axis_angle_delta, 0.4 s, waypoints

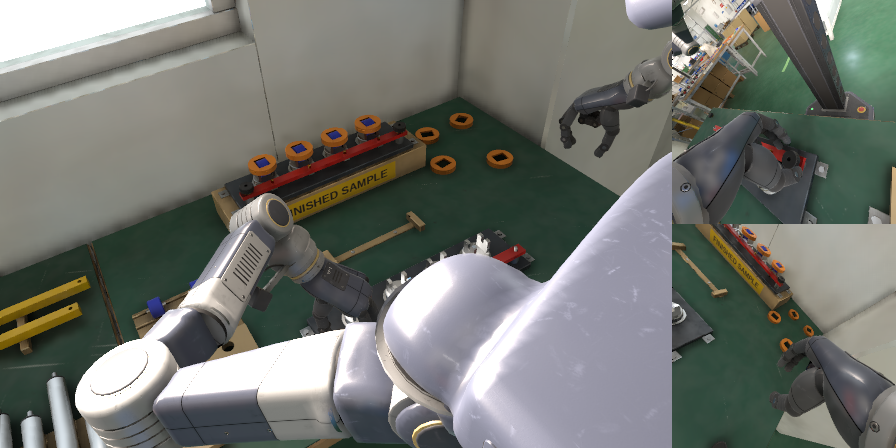R 423 -400 153, -1 1 -100, 97 24 -1, 40, tips 14 19 124, 23 74 126, 7 74 126, -10 40 66, -21 39 60. L 371 160 58, -1 0 -100, 72 69 -1, 38, tips 21 -18 125, 24 -71 125, 6 -71 125, -10 -40 66, -22 -39 59. Base. Camera -83 385 760, 66 -33 -68, -51 -86 -8

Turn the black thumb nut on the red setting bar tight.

right position: 0.0 0.0 0.0; gripper: 3.9; thumb: 0.0 0.0 0.0; middle: 0.0 0.0 0.0; ring: 0.0 0.0 0.0; little: -0.1 0.0 0.0
left position: -1.1 -2.4 0.0; rotation: -0.25 -0.96 -0.16 0.1; gripper: 2.4; thumb: -0.7 -0.4 -0.1; index: 0.0 0.1 0.0; middle: 0.0 0.0 0.0; ring: 0.0 0.0 0.0; little: 0.0 0.0 -0.1
base: 0.0 0.0 0.0
